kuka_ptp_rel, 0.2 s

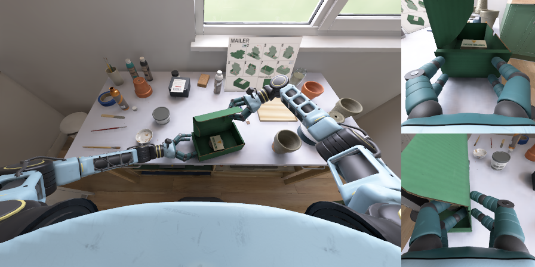R joints 51 36 -54 62 116 -86 -4, 509 -134 907, -23 81 -53, 96 28 0, 11, tips 18 -17 128, 19 10 127, -19 12 127, -19 -9 127. L joints 35 52 -87 94 9 27 121, 399 53 796, 30 -92 -24, -95 -31 0, 81, tips 19 48 131, 19 -48 131, -19 -47 131, -19 48 131. Torso joints 711. Base. Head 1 60. Camera 121 1 1395, 50 1 -86, 1 -100 0

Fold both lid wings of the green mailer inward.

R: PTP_REL {A1 0.71, A2 -1.09, A3 -0.18, A4 -1.71, A5 -0.18, A6 -0.97, A7 -0.73}
R: GRIP(0.1)
R: SET_thumb({thumb_x 0.0, thumb_y 4.2, thumb_z -0.3})
R: SET_index({index_x 0.0, index_y -4.1, index_z -0.9})
R: SET_middle({middle_x 0.0, middle_y -3.9, middle_z -0.8})
R: SET_ring({ring_x 0.0, ring_y 4.2, ring_z -1.4})
L: GRIP(80.2)
